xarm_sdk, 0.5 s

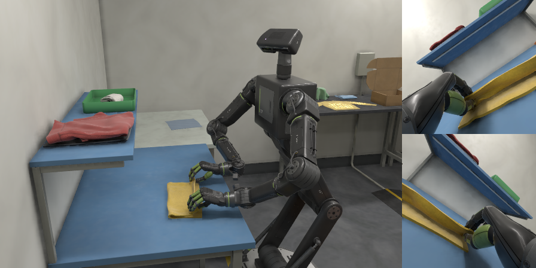R 436 -28 850, 77 -7 -64, 63 -8 77, 2, tips 15 39 124, 21 56 125, 4 56 125, -13 51 122, -28 53 109. L 488 209 852, 75 -20 -63, -62 12 -78, 2, tips 15 -39 124, 21 -56 125, 4 -55 125, -12 -50 122, -27 -52 109. Base. Camera 719 1440 1574, -20 -93 -31, -98 22 -1
right.set_servo_cartesian([435.8, -28.4, 850.3, 129.6, -1.1, 83.8])
right.set_gripper_position(19)
right.move_thumb(14.7, 38.7, 124.3)
right.move_index(20.9, 55.8, 125.5)
right.move_middle(3.9, 55.8, 125.1)
right.move_ring(-12.6, 50.9, 121.7)
right.move_little(-28.1, 52.5, 109.2)
left.set_servo_cartesian([488.0, 208.9, 852.2, -128.9, -1.8, -103.2])
left.set_gripper_position(17)
left.move_thumb(14.9, -38.6, 123.9)
left.move_index(20.6, -56.0, 125.1)
left.move_middle(4.2, -55.1, 125.0)
left.move_ring(-12.0, -49.9, 121.8)
left.move_little(-27.2, -51.7, 108.9)
base.move(0.0, 0.0, 0.0)

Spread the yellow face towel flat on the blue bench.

right.set_servo_cartesian([434.5, -28.5, 846.9, 128.3, -1.0, 83.8])
right.set_gripper_position(12)
right.move_thumb(14.6, 39.1, 124.2)
right.move_index(20.8, 54.5, 125.2)
right.move_middle(3.9, 55.7, 125.1)
right.move_ring(-12.6, 51.7, 121.8)
right.move_little(-28.0, 52.5, 109.2)
left.set_servo_cartesian([487.0, 208.7, 849.3, -127.8, -2.0, -103.2])
left.set_gripper_position(10)
left.move_thumb(15.2, -38.7, 124.6)
left.move_index(20.7, -55.1, 124.9)
left.move_middle(4.2, -54.7, 124.8)
left.move_ring(-12.0, -49.8, 121.8)
